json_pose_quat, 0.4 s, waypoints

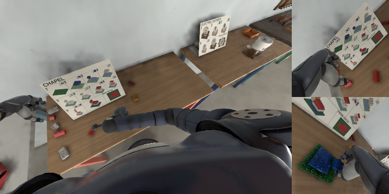R 369 68 53, -3 -22 -98, 99 -11 0, 15, tips 15 27 124, 15 68 125, 6 45 63, -10 42 56, -22 42 51. L 399 373 300, -2 -1 -100, -100 1 2, 39, tips 15 -9 125, 15 -84 125, 6 -43 75, -10 -40 66, -21 -39 59. Base. Head -17 60. Camera 114 -19 706, 48 -15 -87, -29 -96 0
{"right": {"position": [0.369, 0.068, 0.053], "rotation": [0.072, 0.741, 0.662, -0.083], "gripper": 0.015, "thumb": [0.015, 0.027, 0.124], "index": [0.015, 0.068, 0.125], "middle": [0.006, 0.045, 0.063], "ring": [-0.010, 0.042, 0.056], "little": [-0.022, 0.042, 0.051]}, "left": {"position": [0.399, 0.373, 0.300], "rotation": [0.010, 0.705, -0.710, -0.006], "gripper": 0.039, "thumb": [0.015, -0.009, 0.125], "index": [0.015, -0.084, 0.125], "middle": [0.006, -0.043, 0.075], "ring": [-0.010, -0.040, 0.066], "little": [-0.021, -0.039, 0.059]}, "base": [0.000, 0.000, 0.000], "head": [-0.299, 1.049]}

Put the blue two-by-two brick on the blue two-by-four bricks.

{"right": {"position": [0.364, 0.068, 0.039], "rotation": [0.075, 0.738, 0.666, -0.080], "gripper": 0.000, "thumb": [0.016, 0.043, 0.119], "index": [0.017, 0.052, 0.120], "ring": [-0.010, 0.042, 0.057], "little": [-0.021, 0.042, 0.051]}, "left": {"position": [0.399, 0.372, 0.300], "thumb": [0.015, -0.009, 0.124]}, "head": [-0.296, 1.048]}
